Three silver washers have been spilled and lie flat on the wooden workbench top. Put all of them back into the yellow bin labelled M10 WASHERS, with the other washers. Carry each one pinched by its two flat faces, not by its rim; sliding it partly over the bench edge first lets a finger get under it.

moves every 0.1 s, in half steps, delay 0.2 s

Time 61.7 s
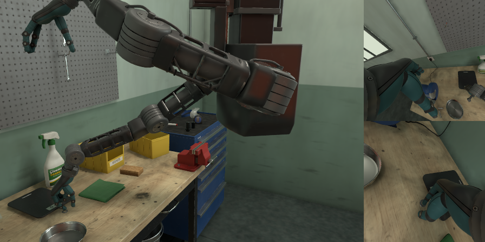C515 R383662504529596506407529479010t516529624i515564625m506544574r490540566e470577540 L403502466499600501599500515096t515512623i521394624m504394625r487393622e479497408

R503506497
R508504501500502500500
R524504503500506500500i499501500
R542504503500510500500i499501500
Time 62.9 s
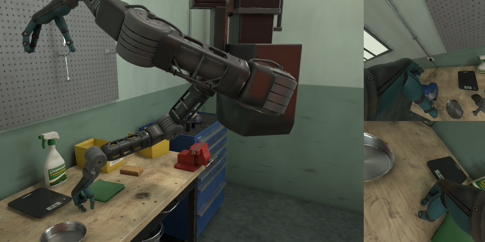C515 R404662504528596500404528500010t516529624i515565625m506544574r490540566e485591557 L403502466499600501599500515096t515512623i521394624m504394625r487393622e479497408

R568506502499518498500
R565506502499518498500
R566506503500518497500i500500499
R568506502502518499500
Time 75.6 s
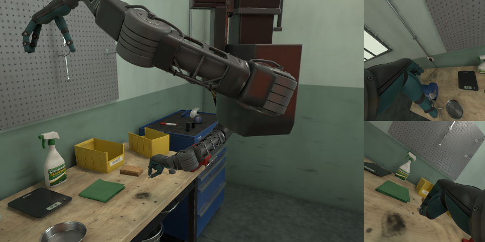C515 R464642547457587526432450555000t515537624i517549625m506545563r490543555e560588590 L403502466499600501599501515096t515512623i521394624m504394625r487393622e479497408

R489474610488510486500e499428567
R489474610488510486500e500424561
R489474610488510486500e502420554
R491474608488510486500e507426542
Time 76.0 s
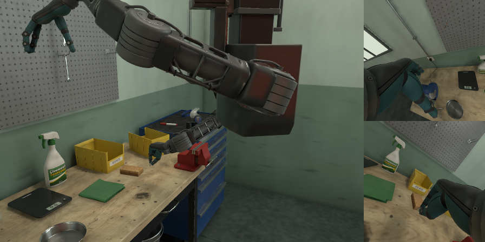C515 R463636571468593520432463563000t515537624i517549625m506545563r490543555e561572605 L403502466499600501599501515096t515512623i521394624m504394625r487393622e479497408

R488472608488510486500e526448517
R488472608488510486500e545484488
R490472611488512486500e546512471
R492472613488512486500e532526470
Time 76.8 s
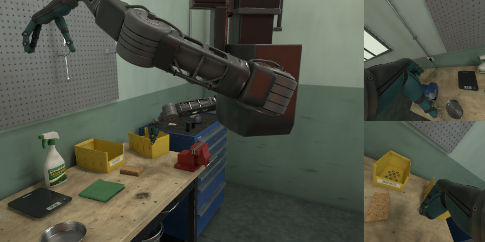C515 R459625617490599505437490577000t515537624i517549625m506545563r490543555e570568604 L403502466499600501599501515096t515512623i521394624m504394625r487393622e479497408

R491474608488510486500e451500523
R489484610488510486500e445480537
R485500611487510485500
R483534594492508488500
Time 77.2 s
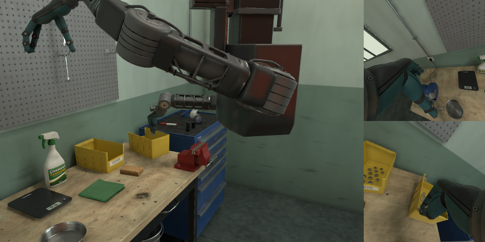C515 R458621637499600497442502581000t515537624i517549625m506545563r490543555e563570605 L403502466499600501599501515096t515512623i521394624m504394625r487393622e479497408

R481568569498504494500
R484594546
R483604536
R484598527e455518497
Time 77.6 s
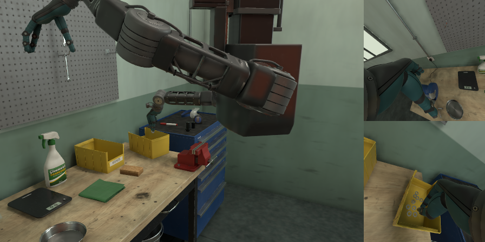C515 R455627657507599489447513584000t515537624i517549625m506545563r490543555e550567611 L403502466499600501599501515096t515512623i521394624m504394625r487393622e479497408

R486586520
R490568516
R492552512
R494542511
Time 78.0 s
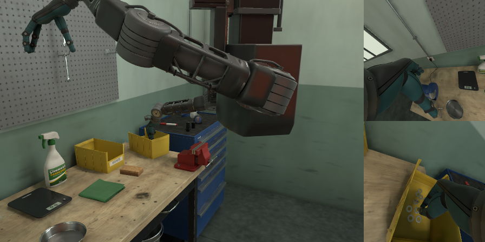C515 R451649664507599490447513584000t515537624i517549625m506545563r490543555e538572610 L403502466499600500599500515096t515512623i521394624m504394625r487393622e479497408

R492538509
R495528507
hold
hold
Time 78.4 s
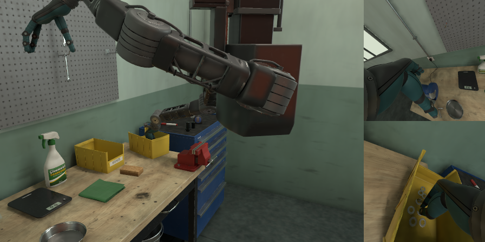C515 R449658666507599490447512584000t515537624i517549625m506545563r490543555e533575608 L403502466499600500599501515096t515512623i521394624m504394625r487393622e479497408

R500500500
Rt503510497
R498500501t502505499i501495499
R497500503t500499500i500501500
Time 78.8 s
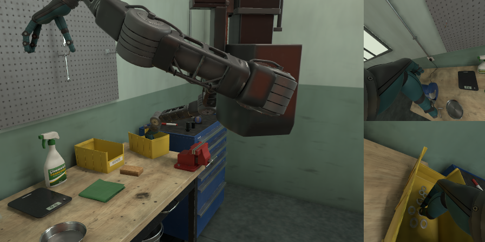C515 R449659667507599490447512584000t515537624i517549625m506545563r490543555e533575608 L403502466499600501599501515096t515512623i521394624m504394625r487393622e479497408

R495500507t500498500i500502500
R495500510t500496500i500504500
R495500510t500489500i498516500m500499503r500499503
R495498510t500479500i498525500r500497506
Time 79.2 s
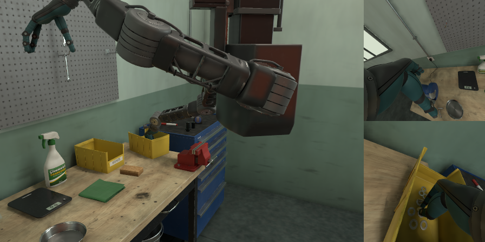C515 R448659668507599490447512584000t515534624i517551625m506545563r490543555e531575608 L403502466499600501599501515096t515512623i521394624m504394625r487393622e479497408

R498484504t500485500m500499507r500498507
R502460496m500500504r500498506
R510434484i500504500m500500506r500499505
R515412474m500500505
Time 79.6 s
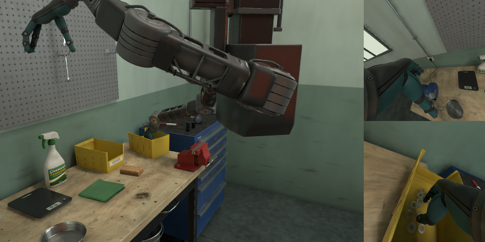C515 R448656669507599490447512584027t515517624i515575625m506544568r490541562e530575608 L403502466499600501599501515096t515512623i521394624m504394625r487393622e479497408

R522404465r500500502
R527404455
R535410446e568480499
R538416440e566486493
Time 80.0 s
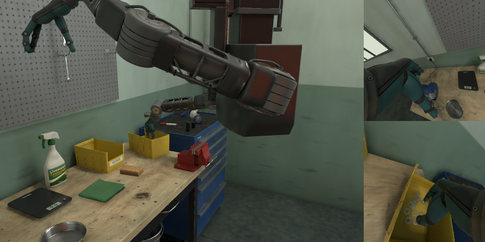C515 R452638663506599491447511584029t515517624i515577625m506544573r490540566e542569612 L403502466499600501599500515096t515512623i521394624m504394625r487393622e479497408

R542428432e564494485
R547442425e563502478
R546462431e555512471
R537480445e539530466
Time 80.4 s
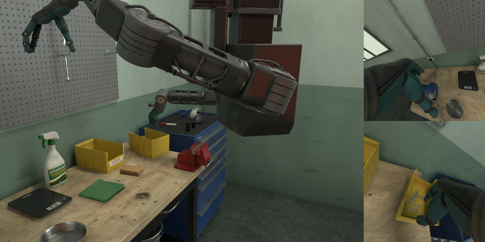C515 R461619647506599491447511584029t515517624i515577625m506544574r490540566e560566609 L403501466499600501599500515096t515512623i521394624m504394625r487393622e479497408

R522494465e521530472
R508498485
hold
hold
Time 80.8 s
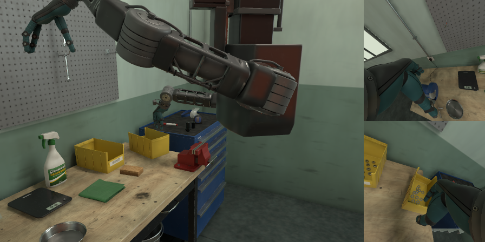C515 R467616639507599490447512584029t515517624i515577625m506544574r490540566e566571604 L403502466499600501599500515096t515512623i521394624m504394625r487393622e479497408

hold
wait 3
R500502500
hold
hold
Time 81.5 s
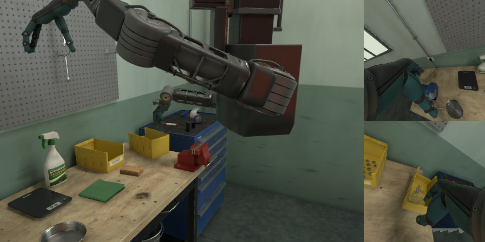C515 R466616639507599490447512584029t515517624i515577625m506544574r490540566e565571603 L403502466499600501599500515096t515512623i521394624m504394625r487393622e479497408

hold
hold
hold
hold
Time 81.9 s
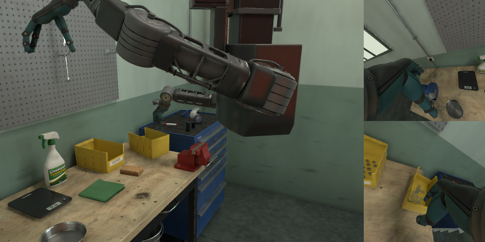C515 R466617639507599490447512584029t515517624i515577625m506544574r490540566e565571603 L403502466499600501599500515096t515512623i521394624m504394625r487393622e479497408

hold
hold
hold
hold
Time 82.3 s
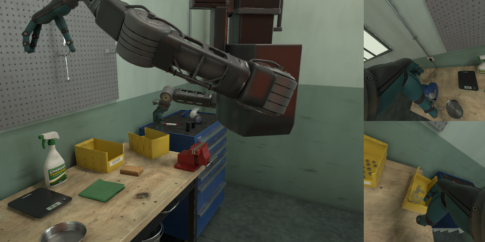C515 R466617639507599490447512584029t515517624i515577625m506544574r490540566e566571603 L403502466499600501599500515096t515512623i521394624m504394625r487393622e479497408

done
